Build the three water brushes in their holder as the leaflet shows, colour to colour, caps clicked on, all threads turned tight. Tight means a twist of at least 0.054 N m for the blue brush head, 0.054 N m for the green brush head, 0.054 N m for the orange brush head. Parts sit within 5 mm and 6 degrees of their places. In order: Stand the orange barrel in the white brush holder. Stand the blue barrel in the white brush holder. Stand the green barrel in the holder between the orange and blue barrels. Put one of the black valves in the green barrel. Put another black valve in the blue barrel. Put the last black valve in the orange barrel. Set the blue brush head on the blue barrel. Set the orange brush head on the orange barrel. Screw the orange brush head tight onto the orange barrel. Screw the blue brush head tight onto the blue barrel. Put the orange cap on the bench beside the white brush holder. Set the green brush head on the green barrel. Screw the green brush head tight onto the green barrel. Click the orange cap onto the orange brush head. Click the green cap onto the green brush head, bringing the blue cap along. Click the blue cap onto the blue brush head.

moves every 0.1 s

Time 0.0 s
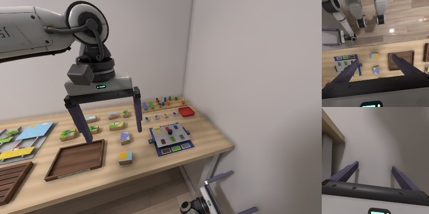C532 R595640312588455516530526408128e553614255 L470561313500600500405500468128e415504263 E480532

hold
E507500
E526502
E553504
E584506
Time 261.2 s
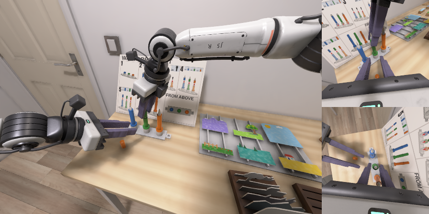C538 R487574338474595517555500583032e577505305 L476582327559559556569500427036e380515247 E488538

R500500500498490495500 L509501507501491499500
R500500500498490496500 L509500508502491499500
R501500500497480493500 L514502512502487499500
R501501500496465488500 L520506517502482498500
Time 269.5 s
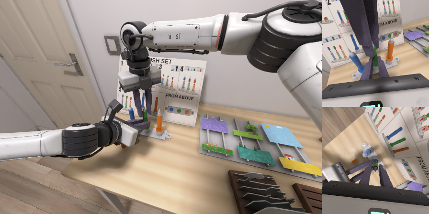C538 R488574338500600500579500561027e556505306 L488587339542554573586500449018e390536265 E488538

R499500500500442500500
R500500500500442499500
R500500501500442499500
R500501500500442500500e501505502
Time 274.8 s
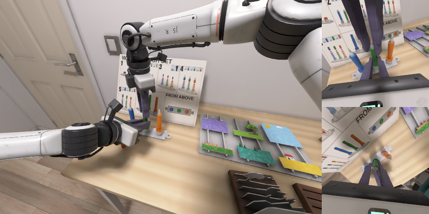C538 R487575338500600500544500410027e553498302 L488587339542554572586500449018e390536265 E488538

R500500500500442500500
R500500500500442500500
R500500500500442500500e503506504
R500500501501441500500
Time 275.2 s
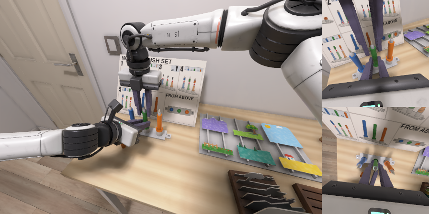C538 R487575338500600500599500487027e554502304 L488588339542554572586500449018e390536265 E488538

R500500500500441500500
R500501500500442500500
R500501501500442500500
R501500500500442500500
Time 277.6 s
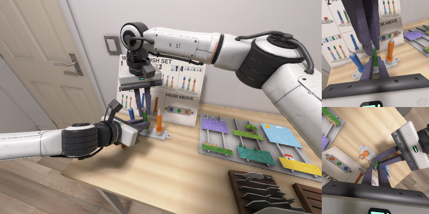C538 R487575338500600500402500482018e556515310 L488587339542554572586500450018e390536265 E488538

R500501500500559500500
R500501500500559500500
R500501500500559500500
R499501500500559500500e500492497
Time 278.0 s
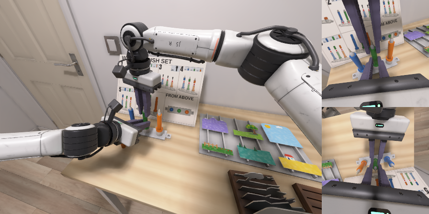C538 R488575338500600500424500565018e557513309 L488587339542554573586500449018e390536265 E488538

R499501500500559500500
R499501500500560501500
R499501500500560501500
R499501501500559501500
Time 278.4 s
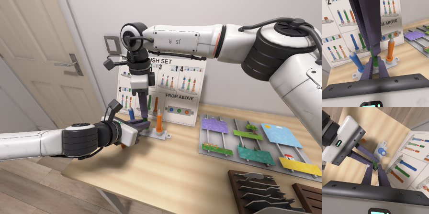C538 R488575338500600500503500600018e556510308 L488588339542554572586500450018e390536265 E488538

R499501501500559500500
R499501501500559500500e498491496
R499501501501559501500
R499501501501559501500
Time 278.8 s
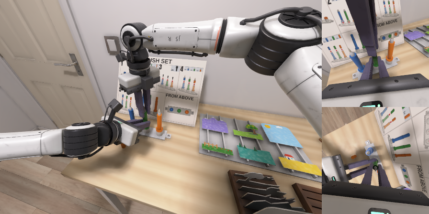C538 R488575338500600500580500560018e556506307 L488587339542555572586500450018e390536265 E488538

R499501501500560500500
R499500501500560500500
R499500501501559501500e498488494
R500500501501559501500
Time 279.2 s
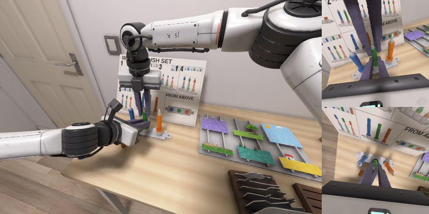C538 R487575338500600500597500476018e555502305 L488587339542555572586500450018e390536265 E488538

R500500501500559500500
R500500502500559500500
R500500501500560500500
R500500501501559500500
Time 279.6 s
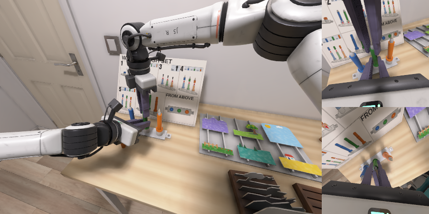C538 R488575338500600500542500409019e553498302 L488587339543554572586500449018e390536265 E488538

R500500501501555500500 L500500500500500500500
R499500501500547501500e495489493
R499500501500529501500
R500500501
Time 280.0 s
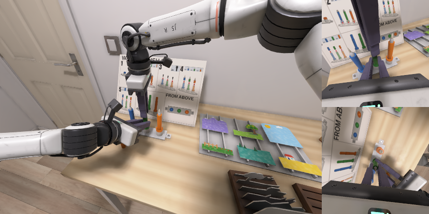C538 R487575338500600500488500401018e551495300 L488587339543554572586500449018e390536265 E488538

hold
hold
R500500501500500500515 L500500500500499500518
hold
hold
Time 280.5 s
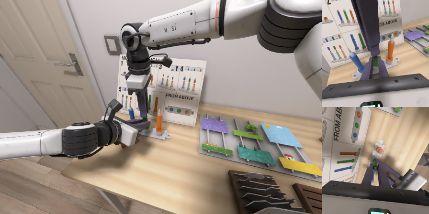C538 R487575338500600500488500401018e551495300 L488587339543554572586500449018e390536265 E488538

hold
L500500500
hold
L499499498
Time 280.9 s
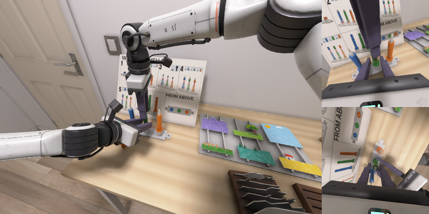C538 R487575338500600500488500401033e551495300 L488588339542554572586500449036e390536265 E488538

L497496495
R500496500 L494493492
R500487499 L493491489
R500478499 L488487486500499500497
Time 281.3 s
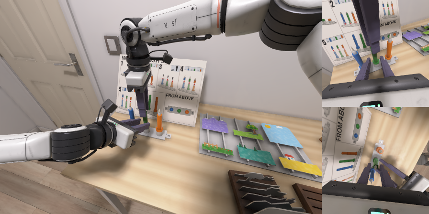C538 R487571338500600500488500401033e551494299 L485584334542554573586500450036e388535262 E488538

R500471500 L480482483500496500497
R497470498500495500497 L470479485500493501500e482485476
R493475493500485500500 L460478492499491501500e481483471
R487488488500476499500 L454479501499490500500e482485468
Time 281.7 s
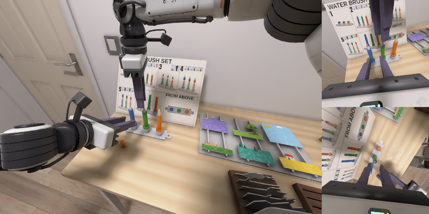C538 R485560336500600500503500400030e550491297 L471575330534555576591500459033e380529252 E488538

R479504482500470499500 L453481508499490500500
R475519478500466500500 L452484513499490500500
R475527477500463500500 L452485517499490500500
R475531478500461500500 L452486519500490501500
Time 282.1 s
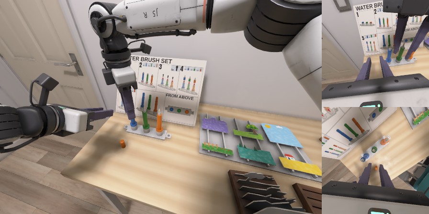C538 R475568327501600500553500415030e545494298 L450568336522556580596500473033e374526239 E488538

R476534479500461500500 L452488520500490501500e496495486
R479533481500464501500 L453489522499490500500e497495490
R483529485500468501500 L454490523499490500500e499497495
R489524490500478500500 L455492524500490500500e500497498
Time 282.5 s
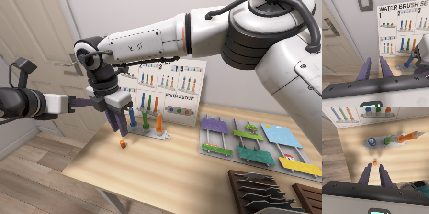C538 R467582319500600501588500453030e539501300 L429563345510557582599500488033e372525234 E488538

R496520496500490500500 L456494524500491501500
R499513500 L464496521500492501500
R500506501 L475499515500494500500
L486501508500496500500
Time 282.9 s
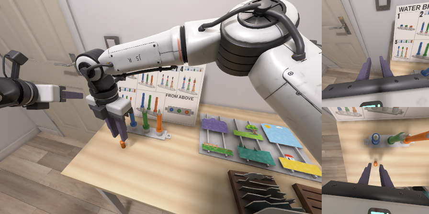C538 R466587319500600501590500457030e537504301 L416562353502557582600500498033e373524235 E488538

hold
hold
L500500500
hold
R500503500
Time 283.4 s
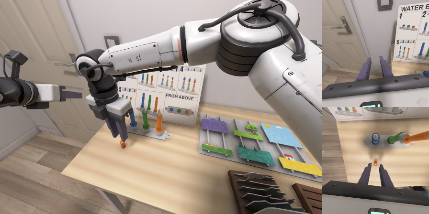C538 R466587319500600501590500457030e537504301 L415562353501557582600500499033e373525235 E488538

R500509499499500500500
R501515499
R500520499
R500520500
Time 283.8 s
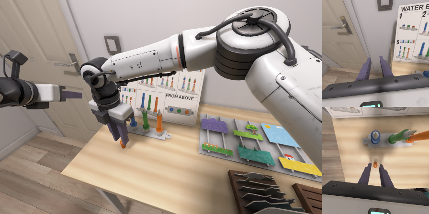C538 R466593318500600500590500457030e537507302 L415562353501557582600500499033e373525235 E488538

R500516500
R500510500500500500470
R500506500
R500503500
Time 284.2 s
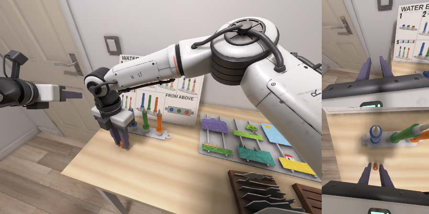C538 R466598318500600499590500457030e536510303 L415562353501557582600500499033e373525235 E488538

hold
hold
hold
hold
R500492500
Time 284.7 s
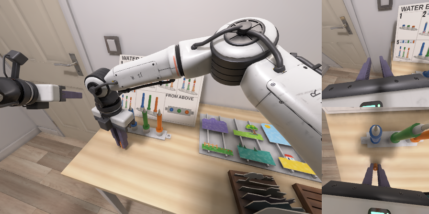C538 R466598318500600499590500457015e536510303 L415562353501557582600500499033e373525235 E488538

R502484501
R508477504
R516474507
R523470510
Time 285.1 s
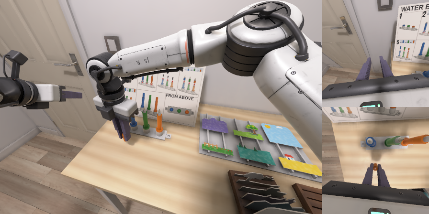C538 R471587321500600500590500457015e541505303 L415562353501557582600500499033e373525235 E488538

R528467511
R530466512
R531466513
R532467513
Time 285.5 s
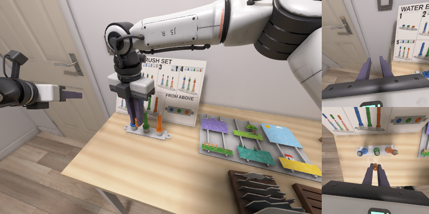C538 R484572326500600500590500457015e553498302 L415562353501557582600500499033e373525235 E488538

R532467513
R531468513
R531470513
R528475512
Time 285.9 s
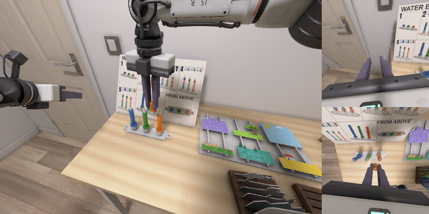C538 R498559332500600500590500457015e565493300 L415562353501557582600500499033e373525235 E488538

R523483510
R513496506
R504507502e503500499
R500510500
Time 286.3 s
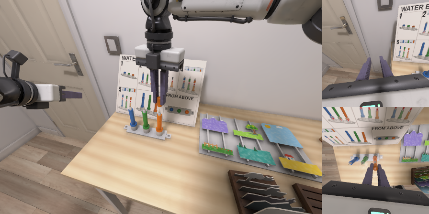C538 R503557334500600499590500457015e569493299 L415562353501557582600500499033e373525235 E488538

R499507499
hold
hold
hold
R499503501
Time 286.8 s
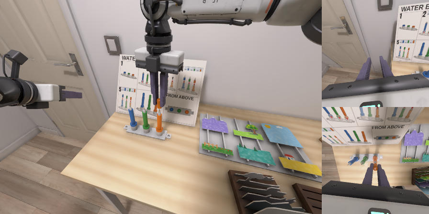C538 R502559333500600499590500457015e569493300 L415562353501557582600500499033e373525235 E488538

R499507501
R500512500
R500515500
R500515500
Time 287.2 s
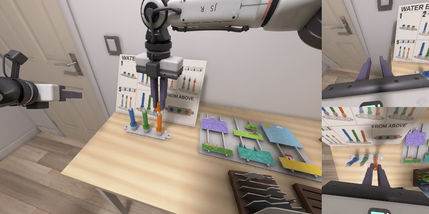C538 R502564334500600500590500457015e569495301 L415562353501557582600500499033e373525235 E488538

R500514500
R500513500
R500511500
R500512500
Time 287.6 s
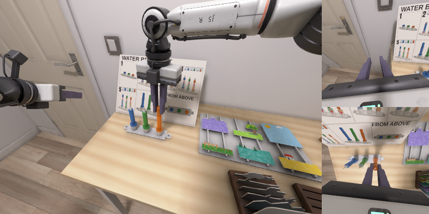C538 R502568334500600500590500457015e570496302 L415562353501557582600500499033e373525236 E488538

R500515500
hold
hold
hold
R501508500
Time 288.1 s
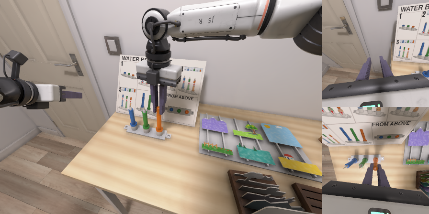C538 R502568334500600501590501457015e570496302 L415562354501557582600500499033e373525236 E488538

R501503500499500500514
R501501500499500500500
hold
hold
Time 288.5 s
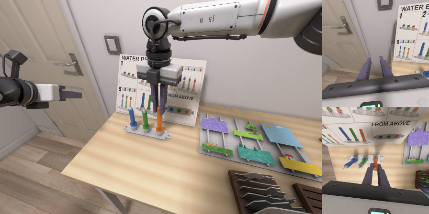C538 R502568334500600499590500457026e570496302 L415562353501557582600500499033e373525235 E488538

hold
hold
R500499500
R500495500
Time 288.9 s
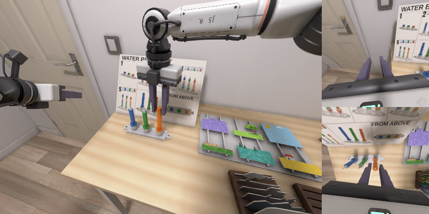C538 R502568334500600499590500457029e570496302 L415562353501557582600500499033e373524235 E488538

R500490500
R499486500
R499482501502499499504
R496477507509494496500
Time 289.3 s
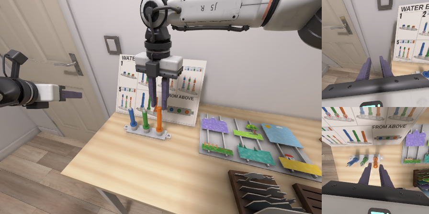C538 R502561334501600502591500458029e569494300 L415562353501557582600500499033e373524235 E488538

R491474514517488493500
R485478523522484492500
R480486531525483493500e480485488 L500500500
R477494537526483495500e484489491
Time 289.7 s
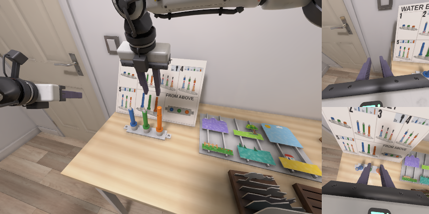C538 R495553345507593536598500481033e561487295 L415562353501557582600500499033e373524235 E488538

R477499538527482496500
R477503538528482498500
R477505537527483501500
R477508536526483503500
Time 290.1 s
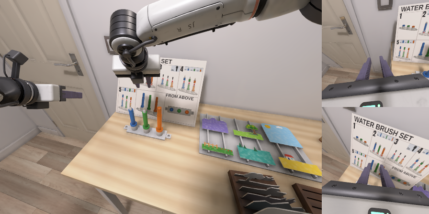C538 R485554362495571571600500507033e558486294 L415562353501557582600500499033e373525235 E488538

R479510533525483503500
R484511524519487503500
R489510514512491503500
R495506506506495503500
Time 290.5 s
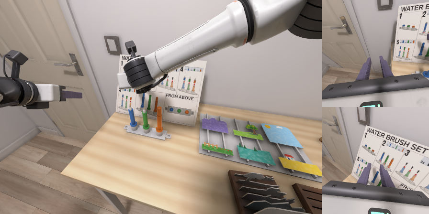C538 R479558371480552583597500523033e557490297 L415562353501557582600500499033e373525235 E488538

hold
hold
R500501500
hold
hold
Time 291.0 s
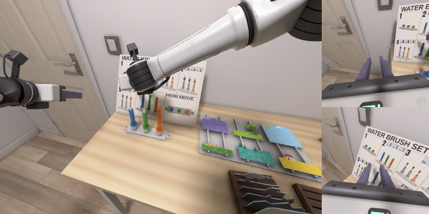C538 R478558371478550584597501525033e558490298 L415562353501557582600500499033e373525235 E488538

B500500502
B499500507
B497500516
B495500525
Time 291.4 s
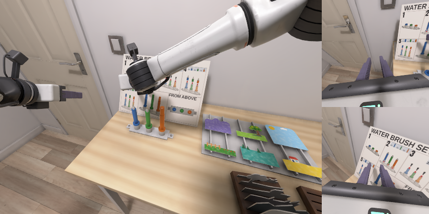C538 R478558371478550584597501525033e558490298 L415562353501557582600500499033e373524235 E488538

L499500499 B494500533
R499500500 L499500499 B493500540
B492499547
B491499554
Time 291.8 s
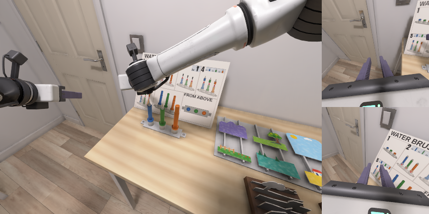C538 R478559371478550584597501525033e559490297 L415562353501557582600500499033e373525238 E488538

R499499499 B490500560
L499500499 B489500565
B488499570
B487499574
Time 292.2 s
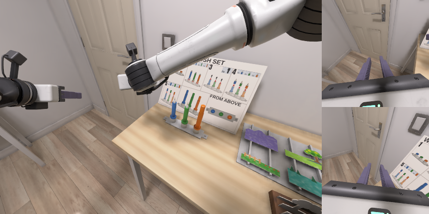C538 R478558371478550584597501525033e560490297 L415562353501557582600500499033e373525239 E488538

B486499577
L499500500 B486499580
B486499581
R500500500 B486499582
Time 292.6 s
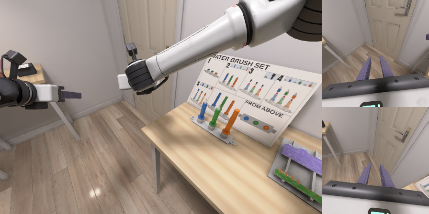C538 R478558371478550584597501524033e560490297 L414562353501557582600500499033e373525240 E488538

B486499582
B486499581
B487499578
B487499575
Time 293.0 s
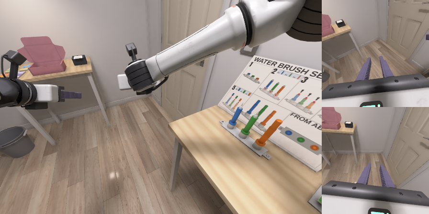C538 R478558371479550584597501524033e560490297 L414562353501557582600500499033e373525239 E488538

B488499572
B488499568
B489499563
L501500500 B490499557
